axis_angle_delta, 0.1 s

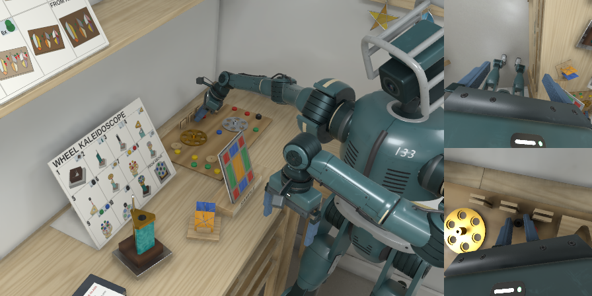R -48 -841 26, 37 -38 -85, -72 -70 1, 24. L 415 -31 339, 0 0 -100, 0 -100 0, 110. Base. Camera 1119 415 1145, -58 -55 -60, -72 69 6

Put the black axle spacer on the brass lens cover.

right position: 0.0 0.0 -0.1
left position: 0.0 0.0 0.0
base: 0.0 0.0 0.0
